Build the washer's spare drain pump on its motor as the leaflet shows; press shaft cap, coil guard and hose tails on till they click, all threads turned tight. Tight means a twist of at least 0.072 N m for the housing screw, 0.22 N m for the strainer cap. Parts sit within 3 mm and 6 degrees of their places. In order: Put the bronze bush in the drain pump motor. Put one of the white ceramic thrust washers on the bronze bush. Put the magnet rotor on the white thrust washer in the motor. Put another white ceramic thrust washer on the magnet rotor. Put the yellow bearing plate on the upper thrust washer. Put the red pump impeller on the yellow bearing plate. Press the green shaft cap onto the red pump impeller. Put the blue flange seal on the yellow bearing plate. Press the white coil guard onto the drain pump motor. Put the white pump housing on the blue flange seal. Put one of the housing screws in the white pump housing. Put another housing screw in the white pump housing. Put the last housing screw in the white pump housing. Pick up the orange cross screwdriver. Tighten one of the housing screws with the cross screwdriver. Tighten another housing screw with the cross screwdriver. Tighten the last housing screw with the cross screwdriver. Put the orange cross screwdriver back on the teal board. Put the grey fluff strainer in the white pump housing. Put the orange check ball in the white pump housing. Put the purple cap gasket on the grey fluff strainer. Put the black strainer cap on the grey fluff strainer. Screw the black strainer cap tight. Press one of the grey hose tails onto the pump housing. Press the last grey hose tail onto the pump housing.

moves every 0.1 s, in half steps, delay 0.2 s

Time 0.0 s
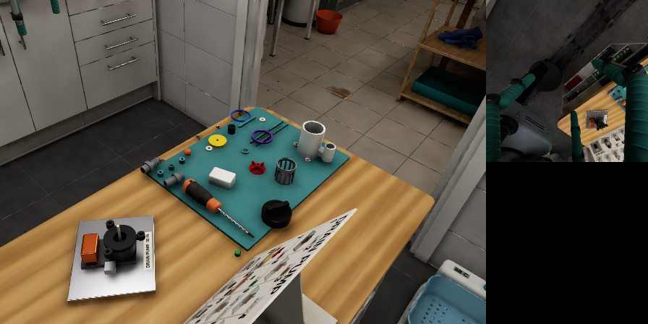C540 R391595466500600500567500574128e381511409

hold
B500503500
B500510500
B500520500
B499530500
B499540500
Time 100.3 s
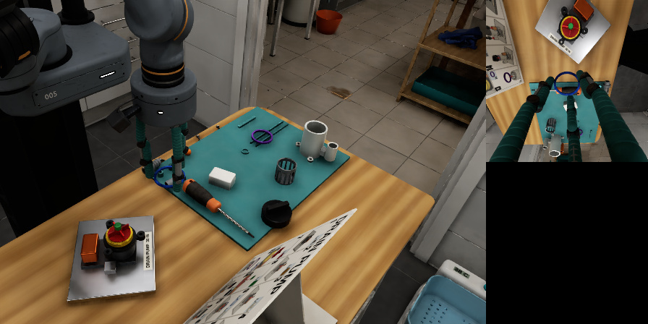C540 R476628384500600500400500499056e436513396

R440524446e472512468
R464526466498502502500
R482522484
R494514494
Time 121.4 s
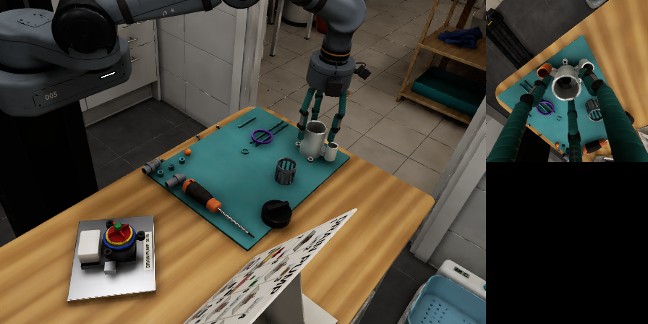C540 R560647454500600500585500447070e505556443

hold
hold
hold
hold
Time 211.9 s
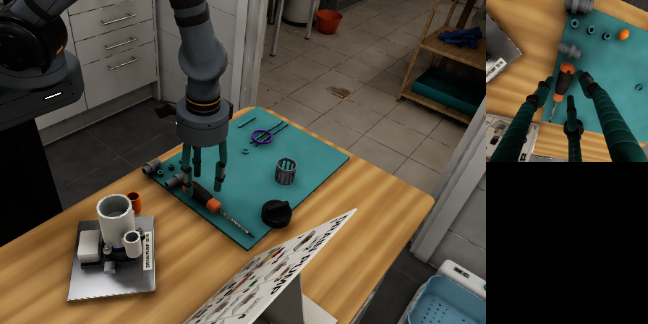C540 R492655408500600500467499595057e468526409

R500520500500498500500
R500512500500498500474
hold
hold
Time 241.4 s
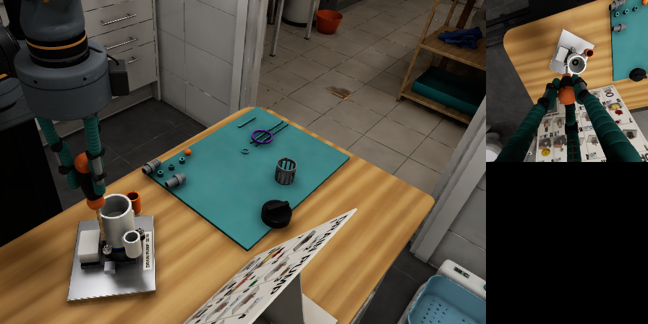C540 R454606358500600502512498599031e411506387

R502500500502386500500
R500500502500386500500
R500500502500394500500
R500508502500436500500
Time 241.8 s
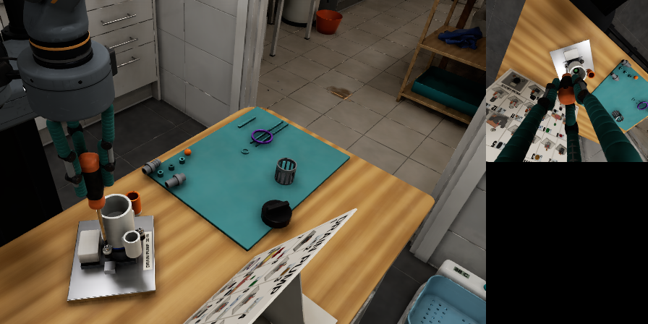C540 R454606358498600502432498573031e410506383

R500516500500486500500
R500512500500546500500
R500504500500592500500
R498504500500612500500
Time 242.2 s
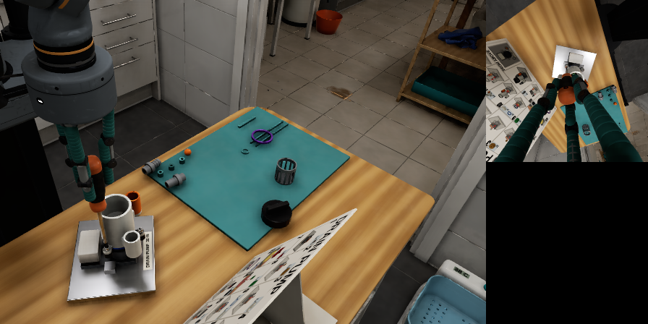C540 R454607358498600501412498547031e410506382

R498504498502614500500
R498504498502616500500
R500504500502616502500
R500504502500614502500
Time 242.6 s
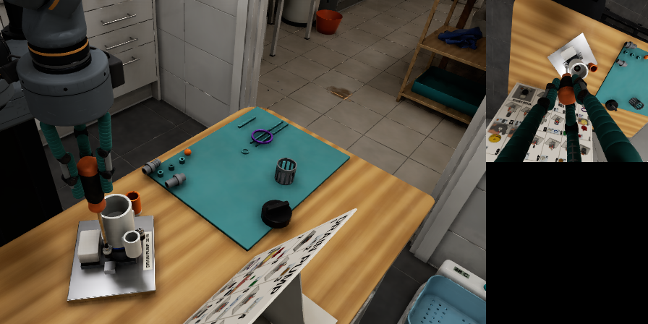C540 R454608357500600502475498597031e410506384

R498502502500614502500
R496502500502616500500
R498504500502616500500
R498502502502614502500
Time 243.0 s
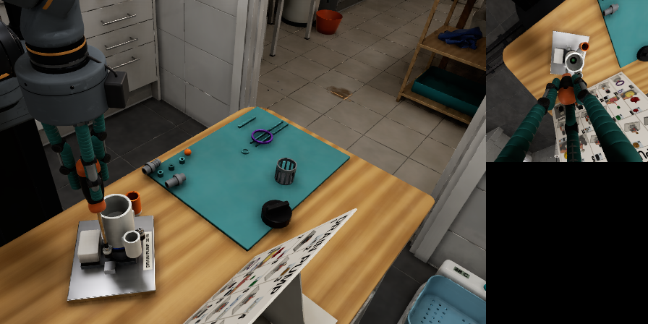C540 R454608357501600501558498581031e412506388

R500502504500614502500
R500504504500614502500
R500504502502612500500
R500504502502614500500
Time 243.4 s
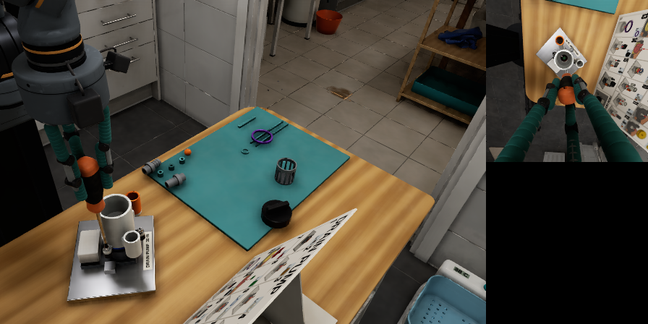C540 R453608358502600500600498507031e414506393

R500504502502614502500
R502502504502614502500
R502502504500614500500
R502504502500612500500
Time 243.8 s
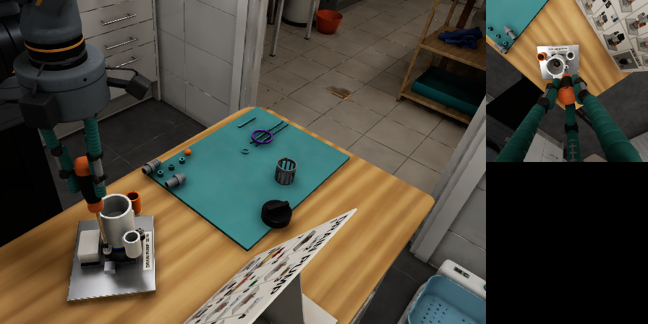C540 R453608358502600499570498429031e417506397

R502504500502612500500
R502504500502614500500
R502504500502606500500
R502504502500564500500
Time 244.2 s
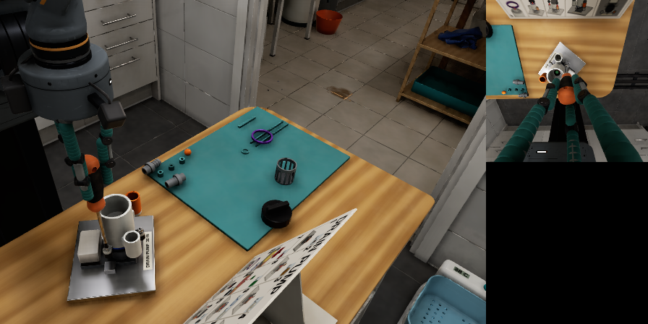C540 R454608358500600498491498400031e421506400

R502504500500522500500
hold
hold
R500494500
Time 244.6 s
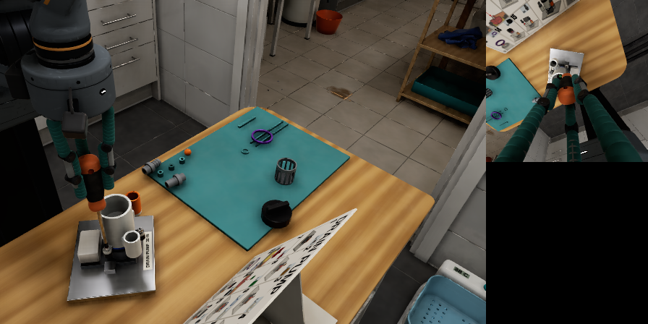C540 R454608358499600498452498412031e424506402

R500486502500492500500
R500488500500452500500
R500494498500408500500
R498500498500390500500
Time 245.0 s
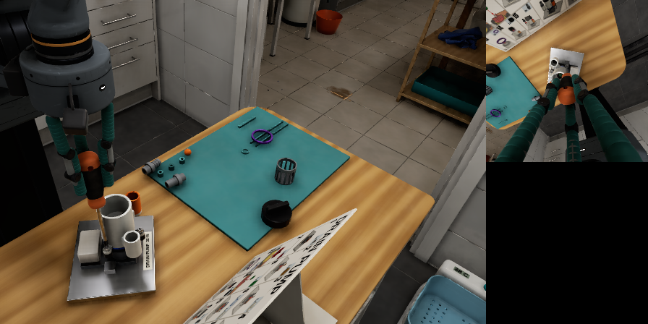C540 R454606359499600498459498409031e423506402

R498500500500388500500
R498500500500386500500
R498500500502386500500
R500500498502388498500
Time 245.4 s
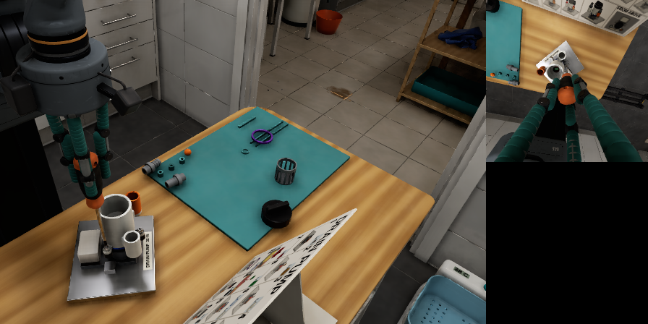C540 R453606358500600498540498408031e420506401

R500498498500388498500
R500498498500386500500
R500500500500386500500
R500500498502386500500
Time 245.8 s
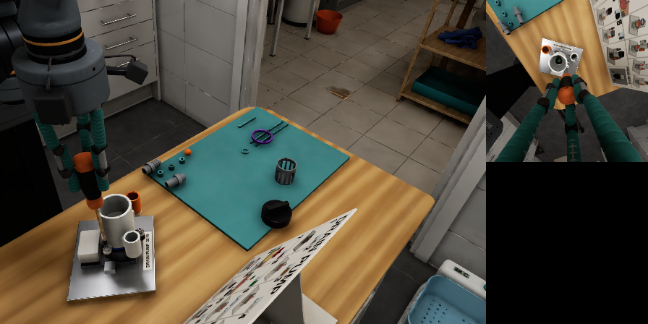C540 R453606358502600499596498471031e416506397

R500500498502388500500
R500500498500386498500
R502500500500386498500
R502500500500388500500
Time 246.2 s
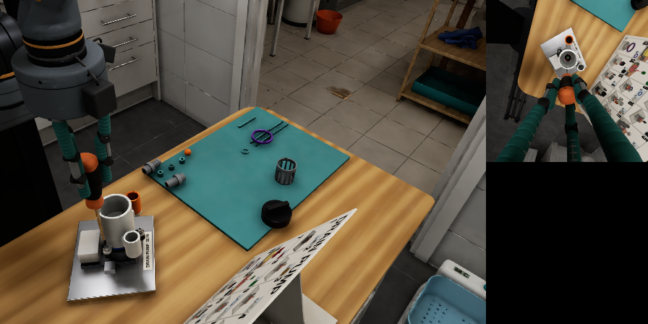C540 R453606358501600501584499555031e413506392

R502500500500388500500
R502500500502388500500
R500500500502388500500
R500500500500386500500
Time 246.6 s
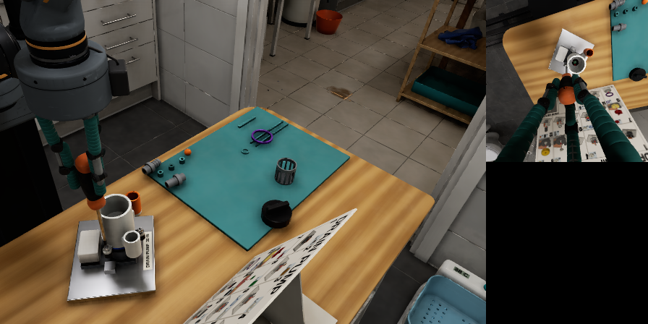C540 R454606358500600502512498599031e411506388

R502500502500386500500
R502498502500386498500
R500500500500396498500
R500508500500436500500
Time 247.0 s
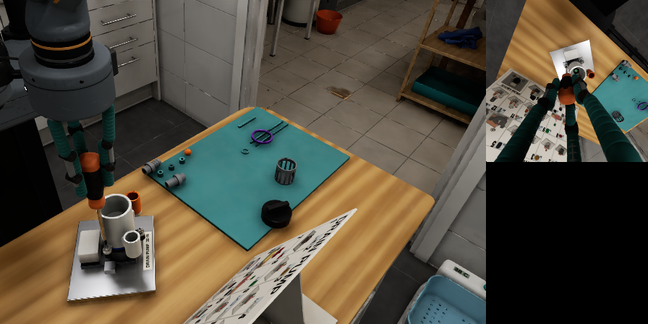C540 R454606358498600501432498573031e410506384

R500516500500486500500
R500512500500544500500
R500502500500592500500
R498502500500612500500
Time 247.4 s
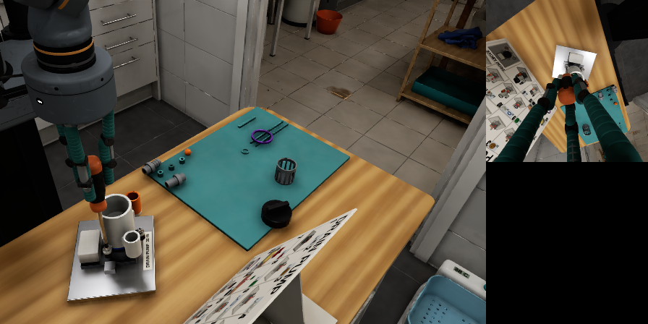C540 R454608358498600501412498548031e410506382

R498502498502614500500
R498502498502614502500
R498502500502614502500
R498502502500612502500
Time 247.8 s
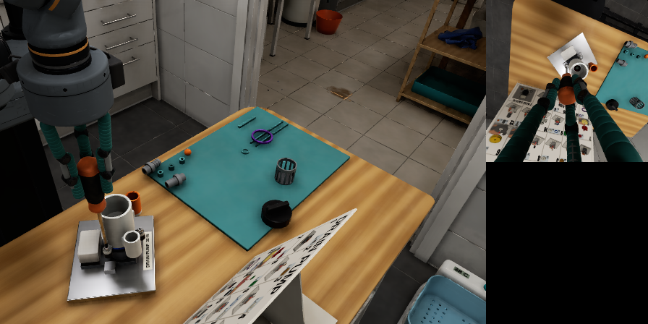C540 R454608357500600502476498597031e410506384

R498502502500612502500
R498502502502614502500
R498502500502614500500
R498502502502614500500
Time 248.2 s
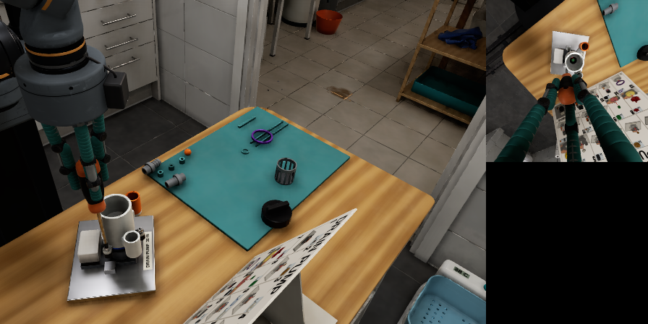C540 R454608357501600501559498581031e412506388

R498502502500612502500
R500502504500612502500
R500502502502612502500
R500502502502614500500
